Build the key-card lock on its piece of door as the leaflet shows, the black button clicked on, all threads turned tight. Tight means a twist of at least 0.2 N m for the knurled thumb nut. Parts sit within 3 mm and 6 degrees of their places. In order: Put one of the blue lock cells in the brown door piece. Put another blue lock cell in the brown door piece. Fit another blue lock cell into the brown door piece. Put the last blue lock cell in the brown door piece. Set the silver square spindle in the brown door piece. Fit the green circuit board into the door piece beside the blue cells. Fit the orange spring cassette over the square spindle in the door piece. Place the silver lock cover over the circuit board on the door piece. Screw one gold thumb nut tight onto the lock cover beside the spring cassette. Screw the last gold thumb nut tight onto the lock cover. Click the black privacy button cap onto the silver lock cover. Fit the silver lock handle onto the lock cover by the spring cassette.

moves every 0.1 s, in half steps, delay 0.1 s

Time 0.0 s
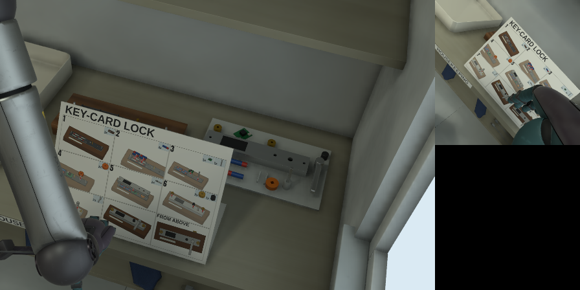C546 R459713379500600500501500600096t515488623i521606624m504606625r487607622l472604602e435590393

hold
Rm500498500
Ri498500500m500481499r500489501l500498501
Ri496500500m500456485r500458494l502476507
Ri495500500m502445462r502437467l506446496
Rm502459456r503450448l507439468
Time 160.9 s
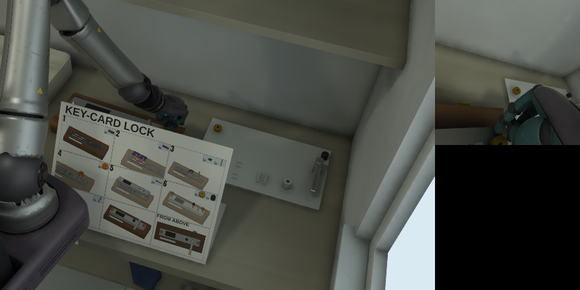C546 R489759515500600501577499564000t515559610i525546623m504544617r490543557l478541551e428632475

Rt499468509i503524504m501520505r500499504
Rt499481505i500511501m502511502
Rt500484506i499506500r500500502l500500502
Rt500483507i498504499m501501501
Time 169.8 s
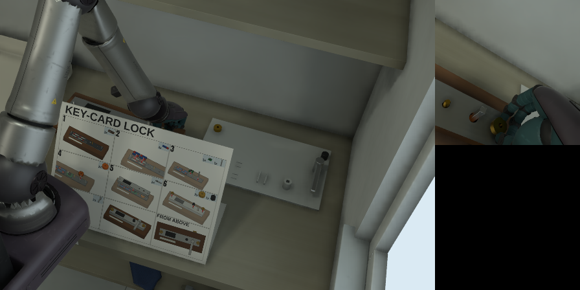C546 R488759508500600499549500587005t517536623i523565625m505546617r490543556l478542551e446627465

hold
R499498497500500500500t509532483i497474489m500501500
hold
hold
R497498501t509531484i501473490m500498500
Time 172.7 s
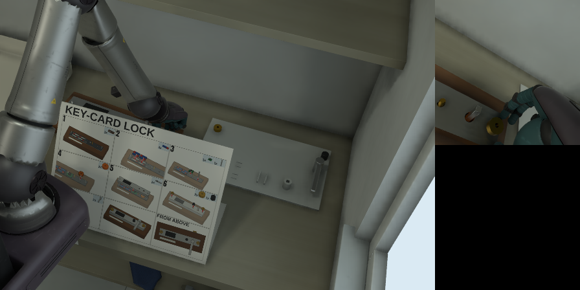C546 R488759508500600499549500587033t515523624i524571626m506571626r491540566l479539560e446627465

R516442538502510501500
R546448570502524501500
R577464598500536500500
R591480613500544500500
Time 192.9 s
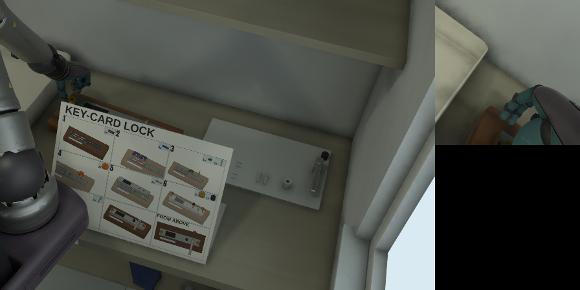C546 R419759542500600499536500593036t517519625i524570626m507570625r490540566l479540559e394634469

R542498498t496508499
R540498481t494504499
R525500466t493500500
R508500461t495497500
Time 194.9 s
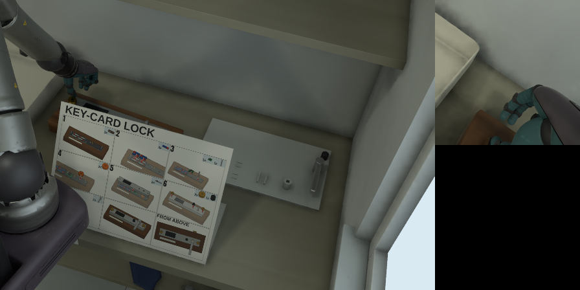C546 R424759544500600500537500593026t520528623i524570626m507570625r490540566l479540559e399634471

R492500459t494494501
R481500463t496492501
R473500474t499491501
R468500487t502491501
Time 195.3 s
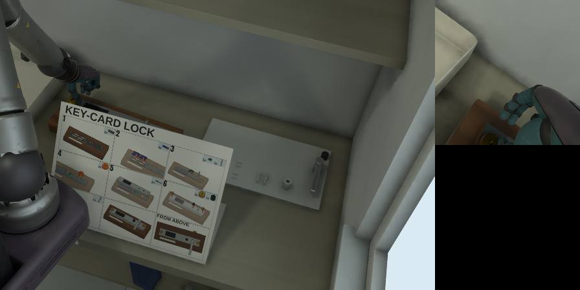C546 R425759539500600500537500593025t511529623i524570626m507570625r490540566l479540559e400632470

R466500500t504493501
R467500510t506495501
R475498521t507499501
R487498529t507502501
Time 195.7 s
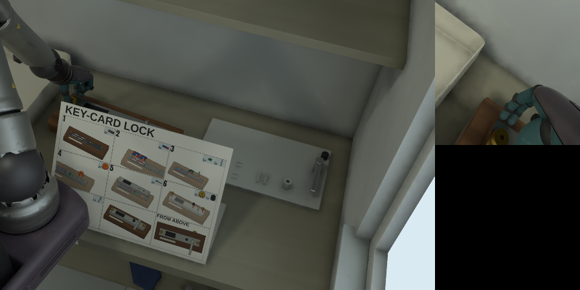C546 R420759538500600500536500593037t510518624i524570626m507570625r490540566l479540559e396632468

R499498536t505505500
R513498539t503507499
R529498534t501507499
R544498524t499506499
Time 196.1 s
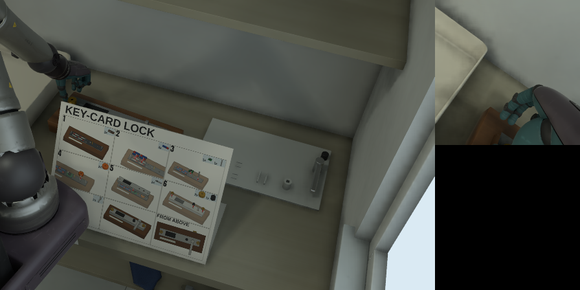C546 R419759543500600500537500593035t519519625i524570626m507570625r490540566l479540559e394634470

R548498499t497503500
R546498477t497501500
R523498458t498499500
R500498450t499499500
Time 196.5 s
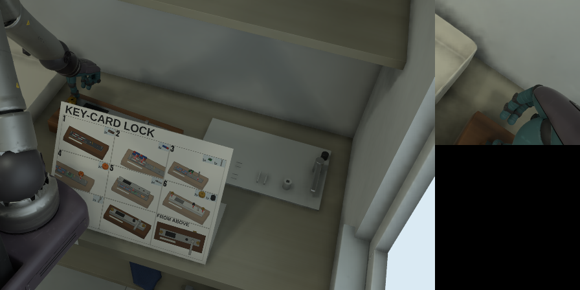C546 R426759545500600500537500593030t516525624i524570626m507570625r490540566l479540559e401634472

R482498454
R474500463
R469500477t501496501
R466498486
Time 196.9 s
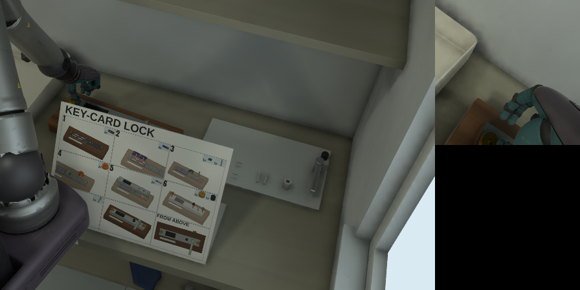C546 R425759538500600500537500593027t513528624i524570626m507570625r490540566l479540559e401631470

R465498490t505495501
R465498488t507497500
R482498488t507500500
R499500486t502502500
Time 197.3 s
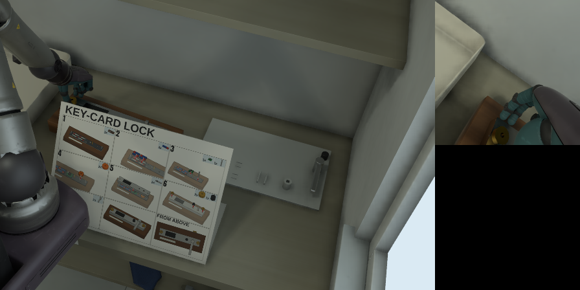C546 R420759536500600500536500593034t514521625i524570626m507570625r490540566l479540559e396632468

R507498488t499502500
Rt498502500
R503498495
hold
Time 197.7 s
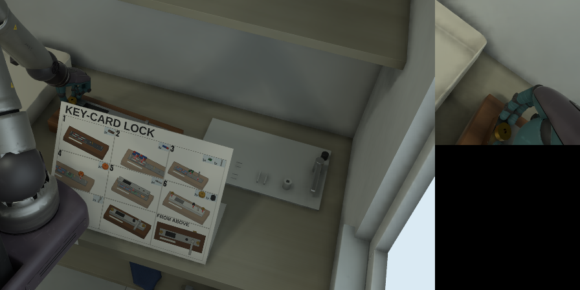C546 R420759535500600500537500593032t516523625i524570626m507570625r490540566l479540559e396631467

hold
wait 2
R503498504
R505498512
R502498517
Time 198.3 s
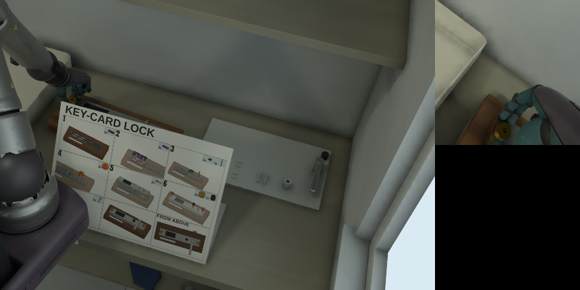C546 R420759535500600500537500593031t515524625i524570626m507570625r490540566l479540559e396631467

R498498517
R490498518
R488498518502500501500
R492498523t501504499
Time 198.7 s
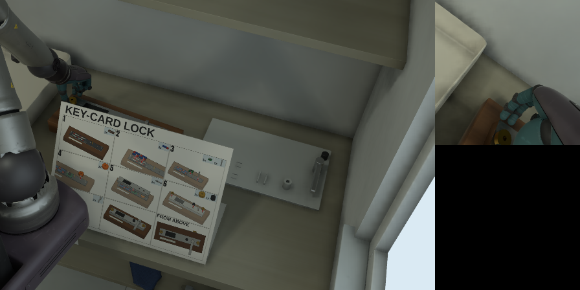C546 R419759538500600499536500593035t514520625i524570626m507570625r490540566l479540559e395632468

R497498526t502506499
R496498528t502507499
R492498523t501509499
R488498501t499509499
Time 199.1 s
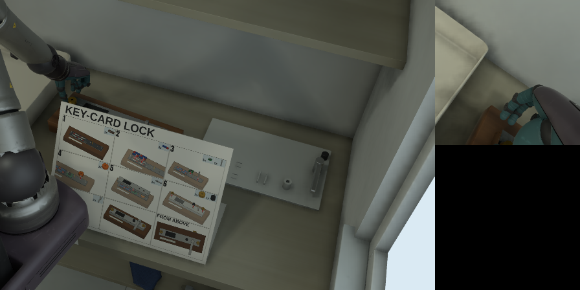C546 R418759542500600500536500593034t517521625i524570626m507570625r490540566l479540559e394634469

R486498475t499504499
R496498457t499499500
R511498454500498500500t499497501
R517500464500486500500
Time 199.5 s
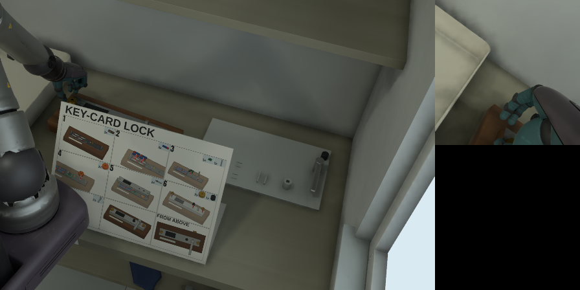C546 R417759539500600500537500593028t515527624i524570626m507570625r490540566l479540559e392634468

R514500478500470500500t500498500
R509500487500450500500
R506498494500434500500
R506498494499424502500
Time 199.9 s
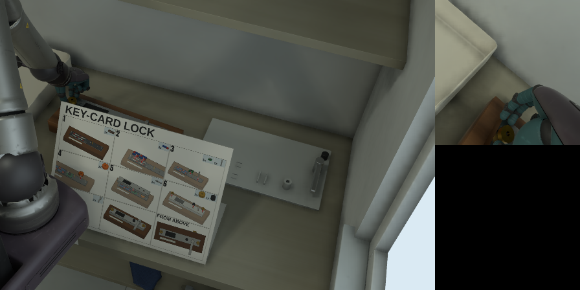C546 R419760536500600500521500598030t516525624i524570626m507570625r490540566l479540559e404630469

R505498496501418503500
R505498496501414503500
R505496496501414503500t499499501
R506496497504422502500
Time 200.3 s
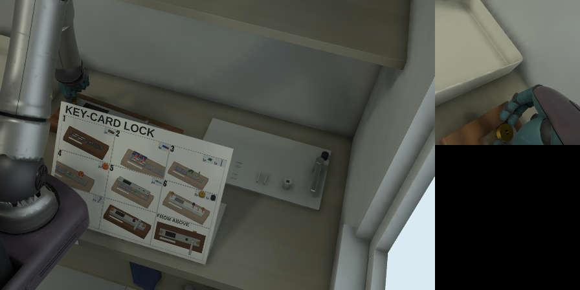C546 R419760535500600499478501598029t516525624i524570626m506569625r490540566l479540559e434629470

R508496498504434502500t498498501m500502501
R510496499504456502500t498498500
R507496499502474501500
hold
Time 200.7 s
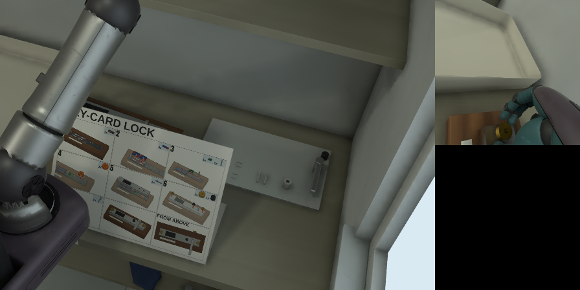C546 R420759535500600500447500585032t515523625i524570626m507570625r490540566l479540559e464638466

R499498497m500499500
Rt501501500
hold
Rt501506500i500495500m500495500
Ri500494500m500495500
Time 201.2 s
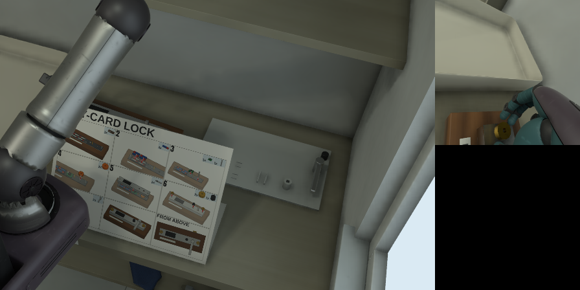C546 R420759535500600500444500583031t515523625i524570626m506570625r490540566l479540559e469640465

Rt500505500i500494500m500495500
Rt500505500i500494500m500495500
Rt500502500i500494500m500495500
Rt500505499i500496499m500497499
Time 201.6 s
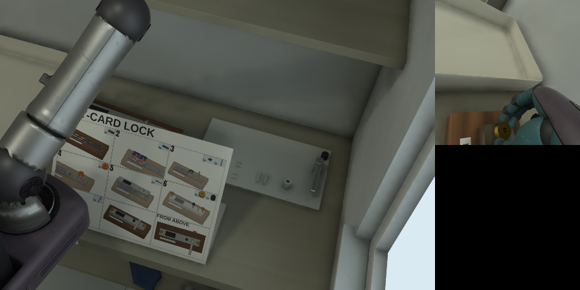C546 R420759535500600500445500583019t515529625i524563626m507563626r490540566l479540559e469640465

Rt502521493i498490496m499491496r500500498l500500498
Rt504535485i497484493m499485492r500500497
Rt505539480i496480491m499482490r500500497l500500497
Rr500500497
R501498498502502501500i497479491m499481490r500500497l501501498
R501498498500508500500t503537482m498481491r500500497l501501498
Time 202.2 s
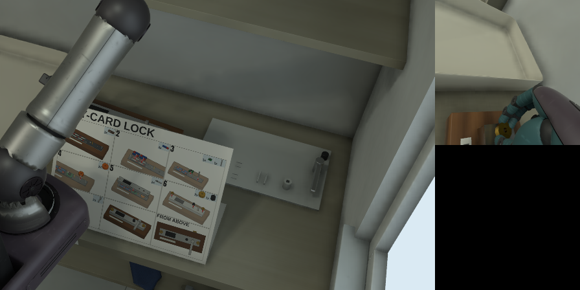C546 R420759535500600500445500583015t516532624i523561625m507562625r490540563l479540556e469641465

R501498498500518500500i497480492r500500497l500501498
R499498497500526500500
R501498498500530500500t504538481r500501497l500500498
R500498500500530500500
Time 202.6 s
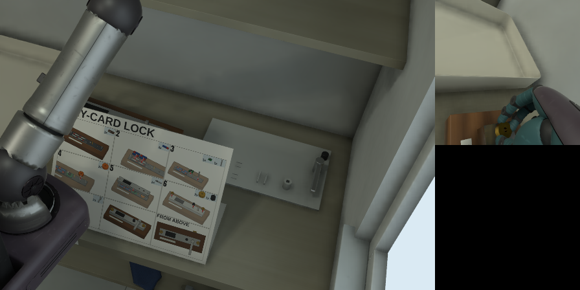C546 R420759534500600500451500587013t514532624i524561625m503560624r490540559l479541554e464637466

R500498500500530500500i496480492l500501498
R502498501501532498500
R502498501501532498500i496480491r499501499l500501499
R503498499501532498500
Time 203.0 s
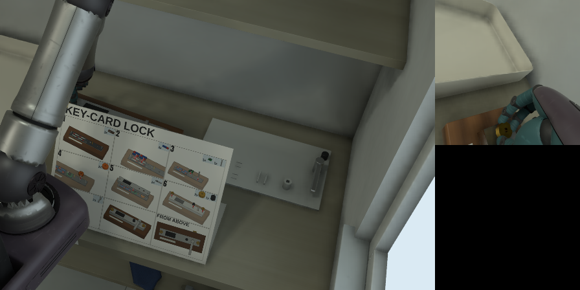C546 R420759534499600499465500594013t513532624i524561625m502560624r490541557l478542552e450632468

R503498499500532500500
R503498499500532500500i497479491r500502499
R503498499500532500500
R503496499501532498500
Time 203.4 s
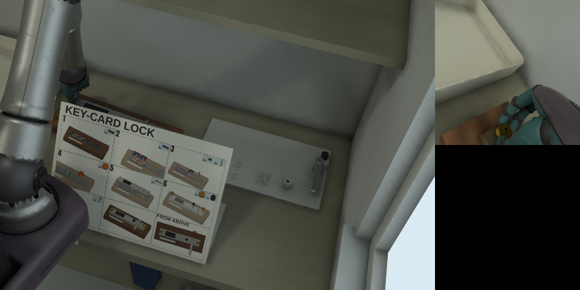C546 R420759534499600500482500598013t513532624i523561625m502560624r490542556l478542551e437629470

R503496499501532498500
R503496499501532498500
R504496500501530498500
R504496500500530500500
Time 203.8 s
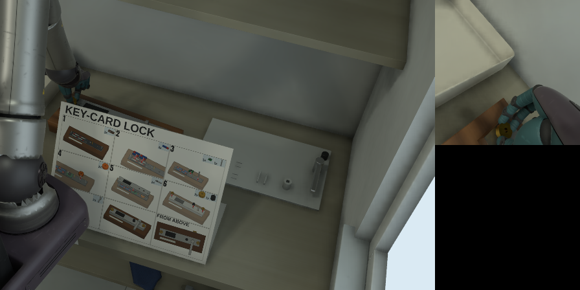C546 R420759534499600500498500600013t513532624i523561625m502560624r490543556l478542551e425628470

R504498500500532500500
R504498500500532500500
R505498498501532498500
R505498498501532498500
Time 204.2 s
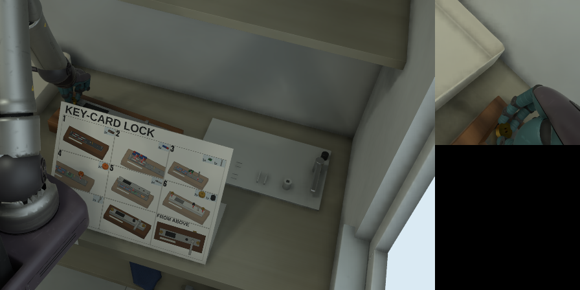C546 R419759535499600500515500599013t513532624i523561625m502560624r490543556l478542551e414628470

R505498498501532498500
R505498498500532500500
R505498498498532499500
R505498498498532499500
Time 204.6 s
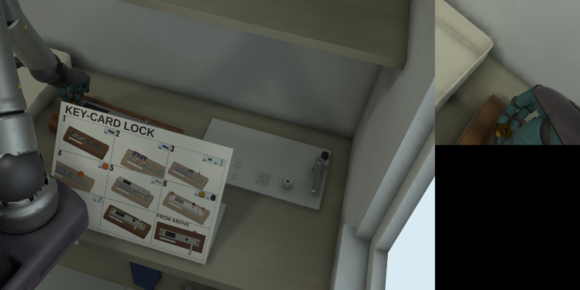C546 R419759535499600500531500595013t512532624i523560625m502560624r490543556l478542551e402630468

R505498498498532499500
R506498497500528500500t509537482i497479491
R506498497501520498500
R506498497501516498500
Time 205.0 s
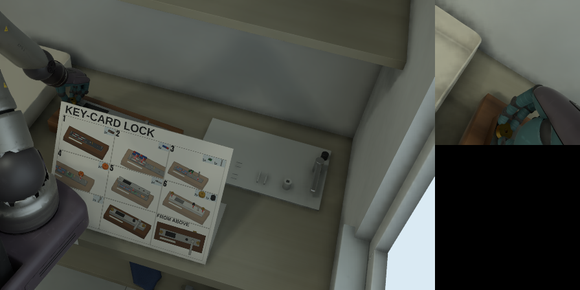C546 R419759535499600500546501589012t511532624i524559625m502560624r490543556l478542551e388634466

R504498497501512498500t510537481i493479490
R504498497500512500500
R504498497500512500500
R506498497498516499500
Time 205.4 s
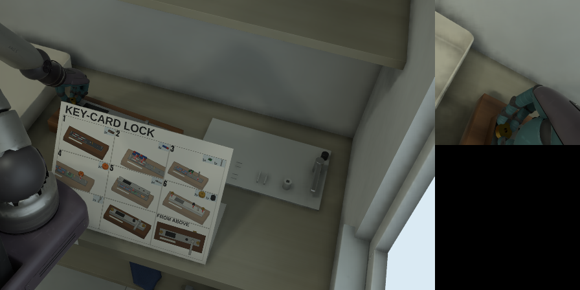C546 R419759535500600501552500585012t511532624i524559625m502559624r490543556l478542551e382637464

R506498497498522499500
R506498497498520499500
hold
Rt512538481i497479490m503483491
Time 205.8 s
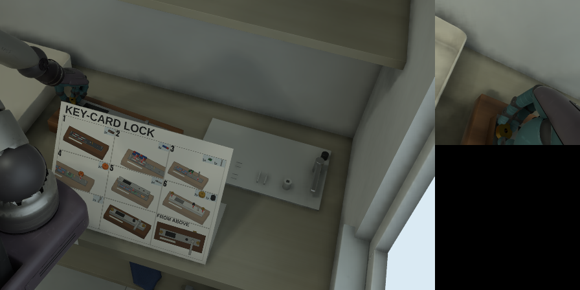C546 R419759535499600500560500580012t511532624i523559625m502559624r490543556l478542551e374641462

hold
Ri495478490m502484492
R500498500i490477488m499486493
hold
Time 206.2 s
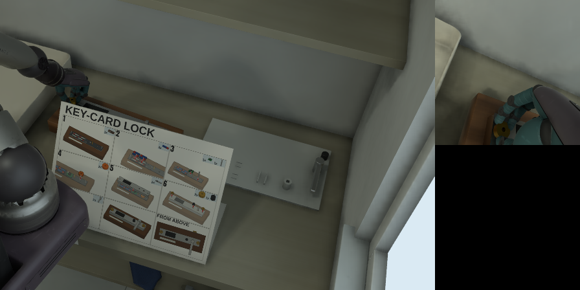C546 R420759534500600500562500578012t514532624i528559625m508560625r490543556l478542551e372643461

R502498496500506500500i496476489
R501498498500514500500e453538486
R502498496500522500500
R498498499500524500500t510539480i500477490m499487493
